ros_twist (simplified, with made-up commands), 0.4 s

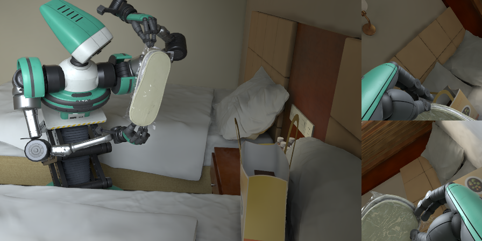R 528 126 336, 50 29 81, 87 -16 -48, 20, tips 15 29 124, 23 65 125, 6 65 125, -10 40 66, -22 39 60. L 528 148 637, 47 17 -87, -81 -30 -50, 0, tips 15 -43 125, 26 -51 126, 6 -49 125, -10 -43 56, -22 -42 51. Camera 1709 -420 819, -81 49 -34, 50 86 5

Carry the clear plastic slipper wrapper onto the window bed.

right_twist: {linear: {x: 0.013, y: -0.001, z: -0.001}, angular: {x: 0.00, y: 0.00, z: 0.00}}
right_gripper: {position: 0.021}
right_thumb: {thumb_x: 0.000, thumb_y: 0.000, thumb_z: 0.000}
right_index: {index_x: 0.000, index_y: 0.000, index_z: 0.000}
right_middle: {middle_x: 0.000, middle_y: 0.000, middle_z: 0.000}
right_ring: {ring_x: 0.000, ring_y: 0.000, ring_z: 0.000}
right_little: {little_x: 0.000, little_y: 0.000, little_z: 0.000}
left_twist: {linear: {x: 0.000, y: 0.000, z: 0.000}, angular: {x: 0.00, y: 0.00, z: 0.00}}
left_gripper: {position: 0.000}
left_thumb: {thumb_x: 0.000, thumb_y: 0.000, thumb_z: 0.000}
left_index: {index_x: 0.000, index_y: 0.000, index_z: 0.000}
left_middle: {middle_x: 0.000, middle_y: 0.000, middle_z: 0.000}
left_ring: {ring_x: 0.000, ring_y: 0.000, ring_z: 0.000}
left_little: {little_x: 0.000, little_y: 0.000, little_z: 0.000}
